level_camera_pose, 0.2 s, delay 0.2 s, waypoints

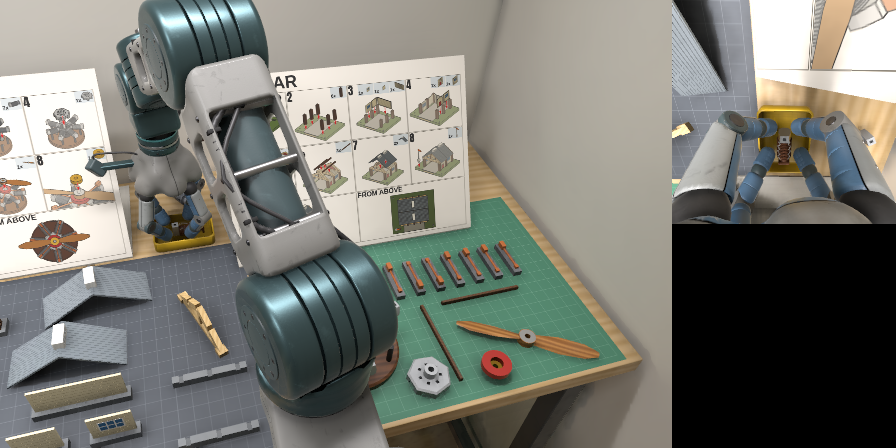R -239 655 689, 0 100 0, 47 0 88, 37, tips 0 -25 157, 25 0 157, 0 31 157, -30 0 157. Base. Camera 688, 3 68 73, 100 -5 0
R440664422500600500547500588037t500500500i500500500m500500500r500500500 B500500500

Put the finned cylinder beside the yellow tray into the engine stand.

R442658422500600500536500593040t500496501i504500500m500498500r501500500
